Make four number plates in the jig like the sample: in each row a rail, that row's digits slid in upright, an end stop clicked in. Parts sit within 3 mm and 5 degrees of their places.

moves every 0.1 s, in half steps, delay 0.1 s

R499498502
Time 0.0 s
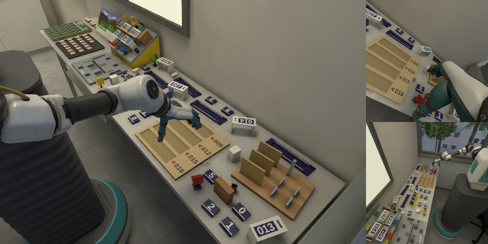C543 R494628381500600500581500559096t515488623i521606624m504606625r487607622l472604602e423552311

hold
Ri501500500r500489501l500498501
Ri502500500m501500500r500458494l502476507
Ri502500500m502500500r502437467l506446496
Rm502500500r503451448l507440468
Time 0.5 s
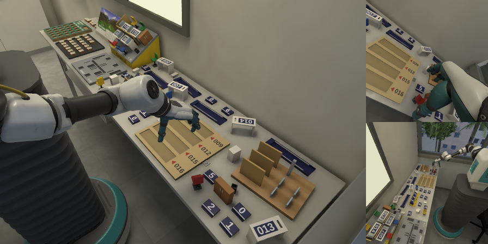C543 R494629381500600500581500559096t515488623i523605624m505606625r487575620l473588608e423551311

Rl505463455
Rl501490466
Rl500500486
Rr500500495l500501494
B502503505
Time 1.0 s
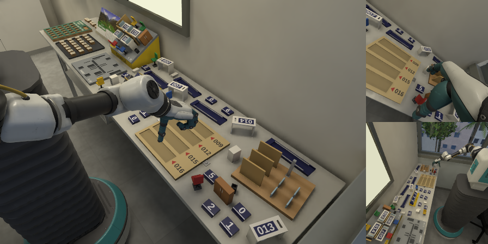C543 R494629381500600500581500559096t515488623i523606624m506606625r490540570l478538563e423551311

B506512517
B512524533
B517535548
B520543559
B522548566
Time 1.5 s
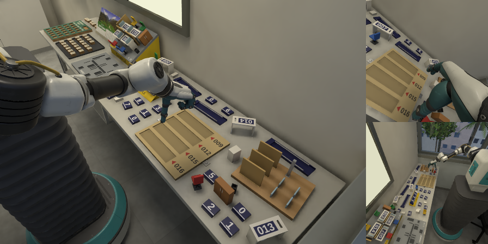C543 R493628410500600501574500567096t515488623i523606624m506606625r490540566l479539560e430551328

B523551569
B523550568
B520544562
B517537552
B513528539
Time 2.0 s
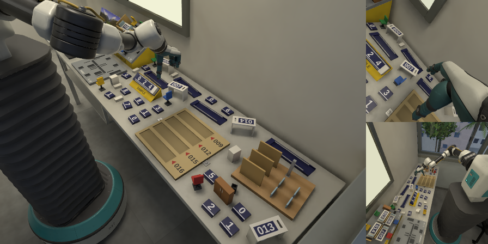C543 R482629476500600500555500584096t515488623i523606624m506606625r490540566l479539560e440551380

B508516523
hold
R500496492
hold
hold
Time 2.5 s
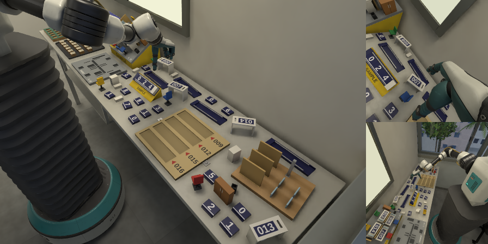C543 R477629488500600500550500586096t515488623i523606624m506606625r490540566l479539560e441551396

hold
hold
hold
hold
hold
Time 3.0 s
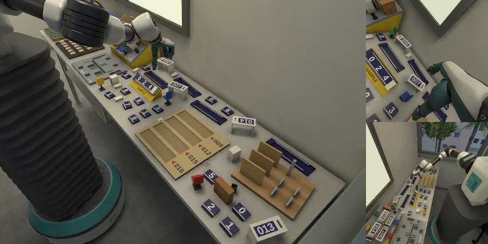C543 R477628489500600500550500587096t515488623i523606624m506606625r490540566l479539560e441551396

hold
R507498499500506497500t500503501i500496501m500496500e476570484
R503504509t500512501i500485501m500488500
R486510525501502501500m500488500
R483510528t500512500i501489500m500488500
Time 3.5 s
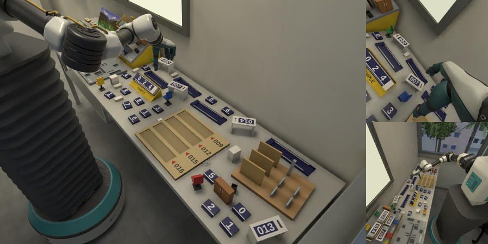C543 R478630489500600501553499585086t515496625i523595626m506598625r490540566l479539560e436566394

R489510525500502500500t500511500i501491500m500488500
R491518534499506499500t500506500i500495500m500490500
R488526548499510499500t500506500i500496500m500495500
R485532559500512500500t500506500
R481540569500514500500t501521498i499490499m500492498r500501498l500500498
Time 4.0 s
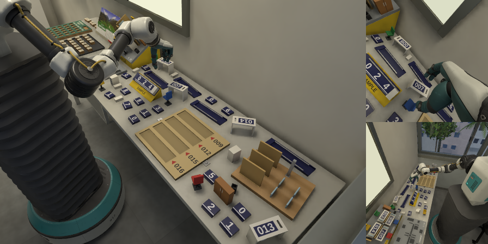C543 R474635499500600500557500582061t515508624i524584626m506584625r490540566l479539560e423596407

R478546580500518500500t500507500i500496500m500495500r500500499l500500499
R477548585499518499500t500496500i500502500m500501500r500500501
R477550585499518499500r500500501l500500501
R478552583500518500500i500503500
R478554580501518499500
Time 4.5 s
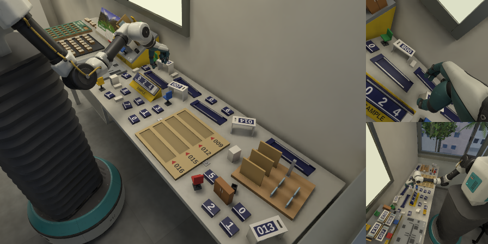C543 R469648521499600500569501572055t515512624i524583625m506582625r490540566l478539559e404615440

R480556576500516497500
R480560573500516497500
R483564565501514499500
R485566554501512499500
R490558532
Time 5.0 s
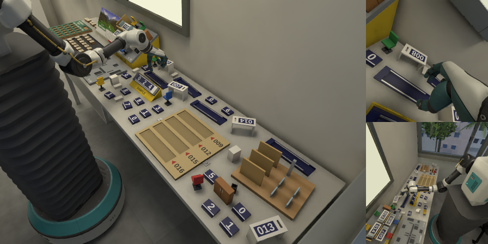C543 R464665540500600500578500562057t515511624i524583625m506583625r490540566l478539560e393614463

R493544516501504499500
R496524504
hold
hold
R499496499500500500500
R499500499
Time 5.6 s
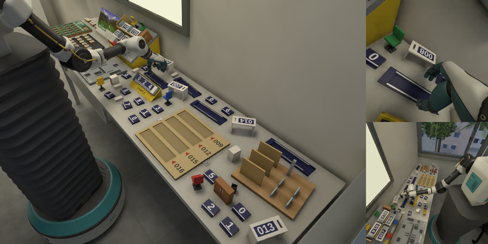C543 R463673544500600500580500560057t515511624i524583625m506583625r490540566l478539560e392612469

R497522497
R494542494500502500500
R494544494
R496532499
R496520499
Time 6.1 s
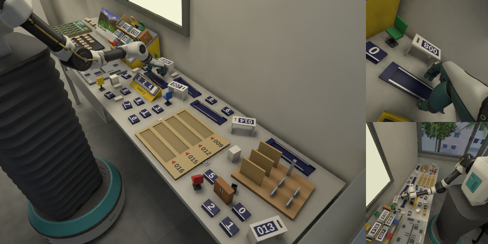C543 R463681543500600500580500559057t515511624i524583625m506583625r490540566l478539560e393611470

R496512499
R499504499
hold
hold
Rt500506500i500494500m500495500
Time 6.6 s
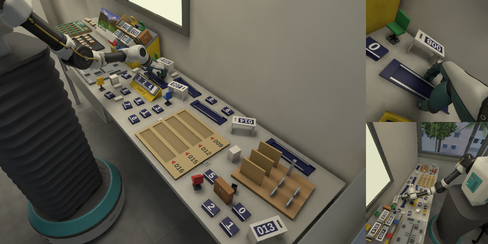C543 R463684543500600500580500559057t515511624i523582625m506583625r490540566l478539560e393610472

Ri500490500m500489500
Ri500495500
Rt500505500i500495500m500496500
Ri500498500m500499500
Rt501516498i499493499m500495498r500500498l501500498
Rt502525495i499489498m500490497r500500497
Rt502527494i499487497m500488496r500500497l501501497
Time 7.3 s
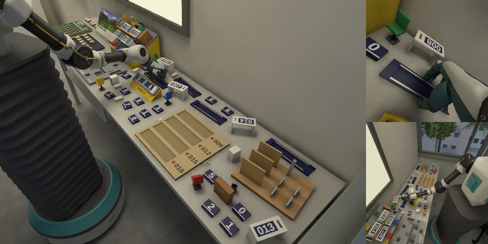C543 R463684543500600500580500559046t515515624i523575625m506575625r490540565l479539559e394610472

R497498497t502527494i499486497m500486496r500500497
R497478494r500500497l501500498
R500448492r500500497l500500498
R506418483r500500497l500500498
R513404470
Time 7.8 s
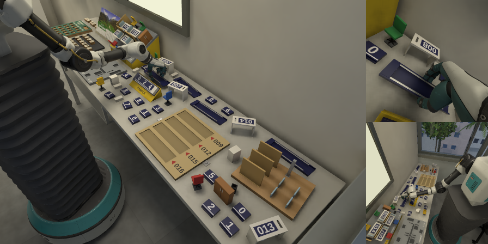C543 R463677542500600500580500559044t515516624i524575625m507575625r490540560l479540555e393612469

R522408453r500501497l500501498
R530416439499500499500
R537432427
R542444420r499501499l500501498
R545456411
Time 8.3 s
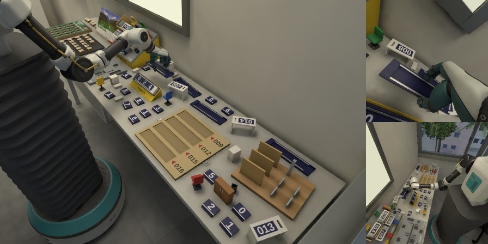C543 R471657527501600500581499559044t515516624i524575625m507575625r490541557l479541552e397616455

R545466408497500500500
R546476407r500501499
R549482407499500499500
R549488407
R549492404499500499500
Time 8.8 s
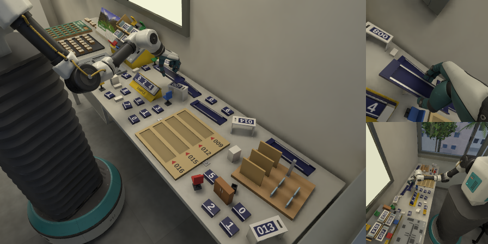C543 R485650502501600498580500559044t515516624i524575625m507575625r490542556l478542551e411612431

R547496406
R547500406499500499500
R547504406
R549508404499500499500
R549514407499500499500
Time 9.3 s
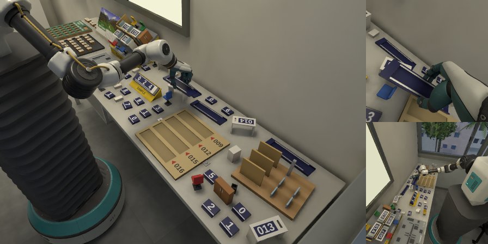C543 R498651476502600497580500560044t515516624i524575625m507575625r490542556l478542551e423596405

R547522408
R546534413499500499500
R543544418
R534558430499500499500
R526568446
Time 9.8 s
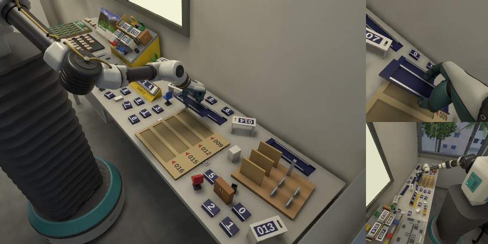C543 R511661453503600497580500560044t515516624i524575625m507575625r490542556l478542551e427585397

R513566470
R504552490499500499500
R499528499
hold
hold
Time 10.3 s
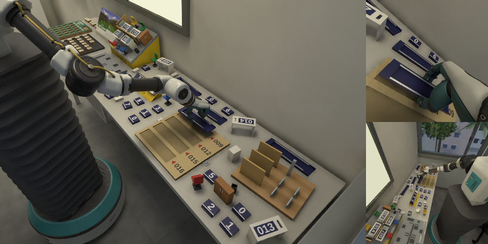C543 R514675447503600496580500560044t515516624i524575625m507575625r490542556l478542551e425594406

hold
hold
hold
R494492503
hold
R496492501
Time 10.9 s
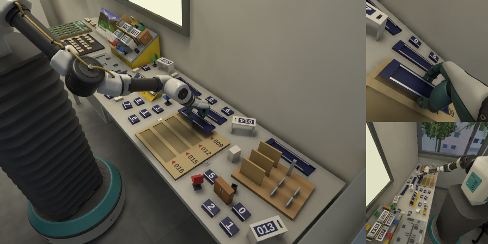C543 R514674447503600496580500560044t515516624i524575625m507575625r490542556l478542551e425594406

R496494501
hold
hold
R496516501
R496532501503500500500
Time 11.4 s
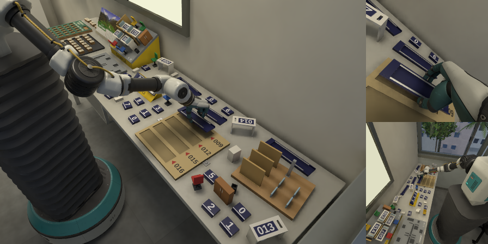C543 R514674447504600496580499560044t515516624i524575625m507575625r490542556l478542551e425594405

R496530501
R496512501
R494500500
R493496499
R492496497
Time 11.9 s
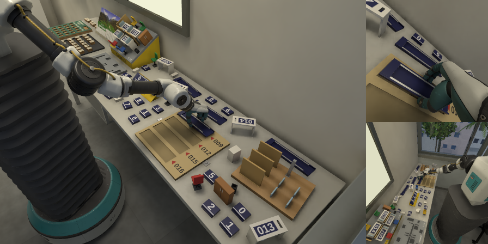C543 R513680447503600497580499560044t515516624i524575625m507575625r490542556l478542551e424597410

R490496496
R493496501
R496498507
R494500511
R493498510
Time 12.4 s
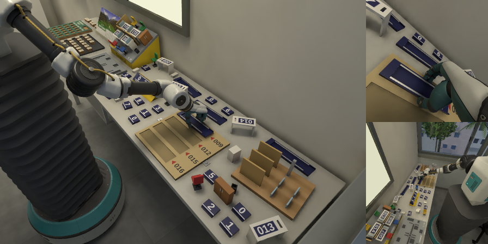C543 R513681447503600497580499560044t516516624i524575625m507575625r490542556l478542551e423597409

R491496508
R491496506
hold
hold
R496494501500500500500
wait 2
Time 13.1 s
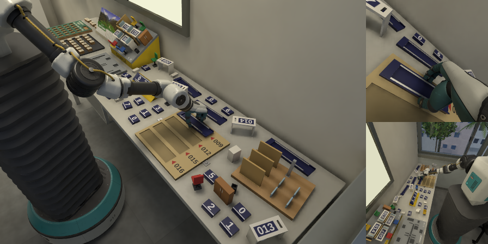C543 R513681447504600497580499560044t515516624i524575625m507575625r490542556l478542551e423597410

hold
R496496501
hold
hold
hold
Rt504527494m499486496r500501500
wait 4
Rt502515498i500493499m500492498
Rt500501500i500499500m500499500
Rt500498500i500502500m500502500
Rt500496500i500504500m500504500
Rt500495500i500507500m500506500r500499502l500499501
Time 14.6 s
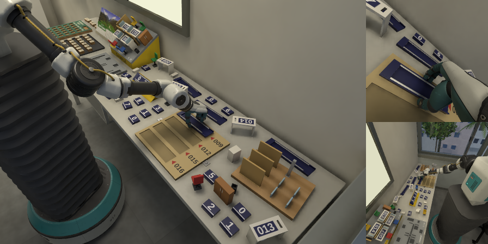C543 R512681447504600497580499560049t515513624i524577625m506577625r490543556l478542551e423597410

Rt500496500m500506500r500497503l500499504
Rt500499500i500503500m500503500r500497504l500499503
Rr500499506l501499505
R497484503l500500503
R496462504r500499503l500500503
